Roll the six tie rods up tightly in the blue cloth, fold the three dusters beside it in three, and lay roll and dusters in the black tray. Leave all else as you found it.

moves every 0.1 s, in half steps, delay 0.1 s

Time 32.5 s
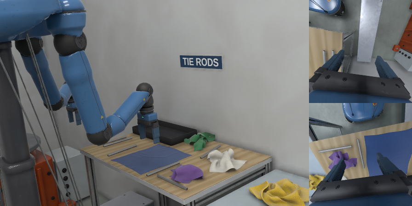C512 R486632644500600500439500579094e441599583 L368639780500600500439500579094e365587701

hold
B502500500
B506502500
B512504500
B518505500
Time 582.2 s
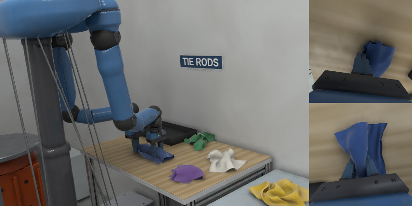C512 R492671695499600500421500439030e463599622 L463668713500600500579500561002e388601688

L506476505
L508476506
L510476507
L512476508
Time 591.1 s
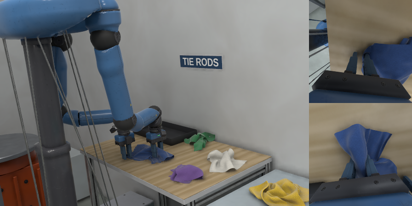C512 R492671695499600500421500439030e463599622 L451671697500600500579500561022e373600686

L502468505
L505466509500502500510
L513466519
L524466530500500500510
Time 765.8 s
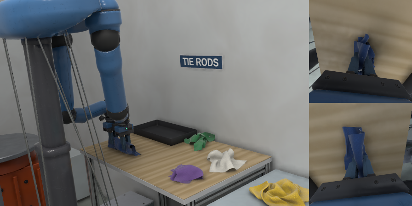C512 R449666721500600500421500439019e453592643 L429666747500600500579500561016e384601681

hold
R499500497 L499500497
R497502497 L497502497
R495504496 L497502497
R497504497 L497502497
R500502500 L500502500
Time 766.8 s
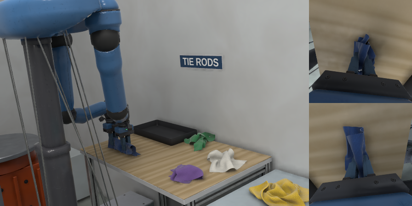C512 R449667721500600500421500439019e453592643 L429667747500600500579500561016e384601681

R504502502502500501505 L504500502500500500508
R504502502 L504502502
R503500503 L503500503500498500507
R503500503500500500504
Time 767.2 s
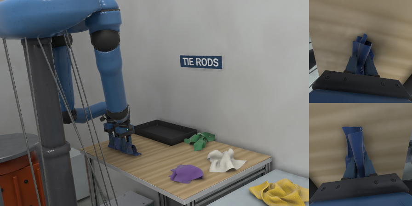C512 R450667722500600500421500439024e453592643 L430667748500600500579500561028e385601682

R504500502500500500508 L502500501500500500504
R504500502 L504500502
R503500503500500500508 L503498503500500500504
R503498503 L503498503
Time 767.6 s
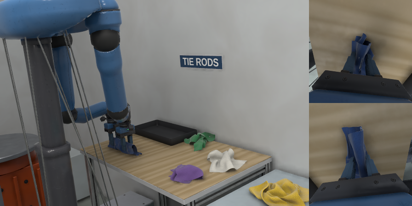C512 R450667722500600500421500439036e454592644 L430667748500600500579500561036e385601683

R504498502
R502500501 L502500501
hold
hold
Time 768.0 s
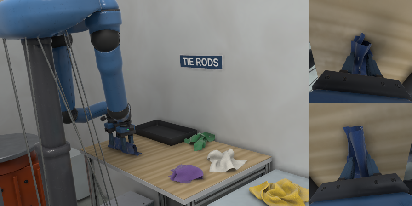C512 R451667723500600500421500439036e454591644 L431667749500600500579500561036e385601683

hold
hold
R504500502500500500508 L504500502500500500508
R506500505500500500516 L506500505500500500516
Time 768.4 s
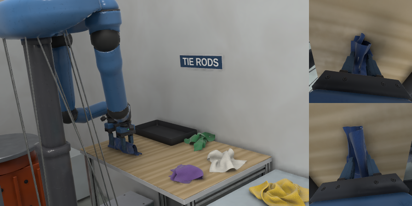C512 R451667723500600500421500439036e454591644 L431667749500600500579500561036e386601683

R508498506 L506498505
R506500505500500500524 L506498505500500500524
R506500505 L506500505
R506498505500500500512 L507500503500500500509
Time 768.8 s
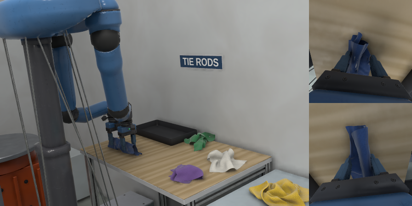C512 R452667724499600500421500439061e454591646 L432667750500600500579500561060e386601685

R508498506 L507498503
R508498506501500498508 L508498506500500500508
R506498505 L508500506
R506500505 L506500505
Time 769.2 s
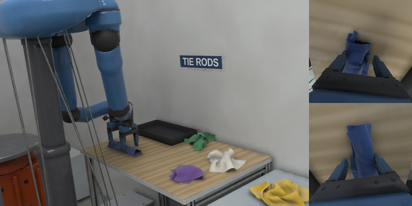C512 R454667725500600500421500439076e455590647 L434667751500600500579500561076e387601686

R508498506 L506498505
R510496507 L509494509
R510494507 L511494509
R509494509 L510494507
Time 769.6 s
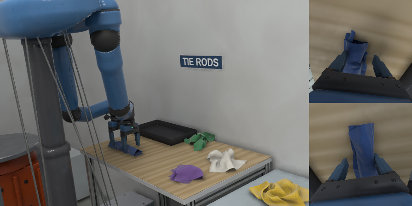C512 R456666726500600500421500439076e455589648 L436666752500600500579500561076e389601688

R509494509 L510494507
R510494507 L510494507
R510494507 L508494506
R510494507 L508492508
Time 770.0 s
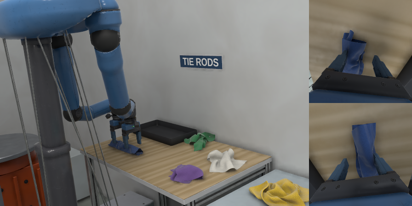C512 R458665728500600500421500439076e456588650 L438665754500600500579500561076e390601690

R510492507 L509492509
R508492506 L510494507
R508494508 L510496507
R509494509 L510494507
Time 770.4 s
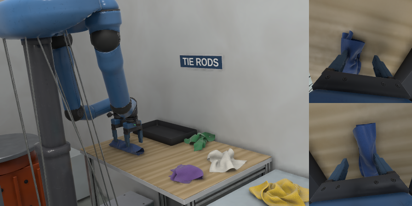C512 R460664729500600500421500439076e457587651 L440664756500600500579500561076e392601692

R511494509 L510494507
R510496507 L508496506
R505498502 L505498504
L502498501
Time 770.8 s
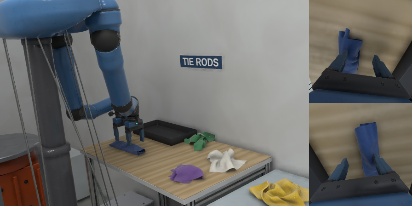C512 R462663731500600500421500439076e458586653 L442663757500600500579500561076e393601694

hold
hold
hold
R500480496
R503460488 L500496500
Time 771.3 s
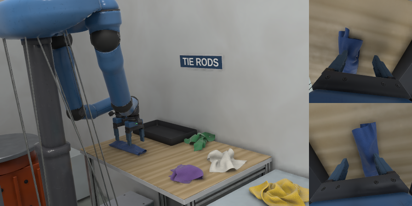C512 R462662731500600500421500439076e458586653 L442663757500600500579500561076e393601694

R512448473499504502500 L502480496
R520444454499506502500 L505460489
R533458431498512499500 L515446472
R544478415498518499500 L526444452
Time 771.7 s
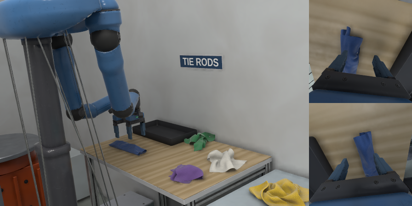C512 R466651724500600501419500442076e459591645 L443657756500600500579500561076e393601694

R548490407500520500500 L539462432
R550492406500520500500 L550482417
R550492406498518499500 L555492411
R550492408498518499500 L555494411
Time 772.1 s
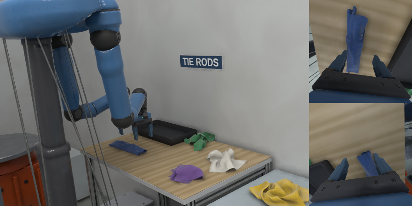C512 R476648704500600501411500454076e460598628 L453649740500600500579500561076e391601690

R550492408498520499500 L557494411
R548492407498520499500 L557494411
R548492407498520499500 L555494411
R550492408497520501496 L556494409
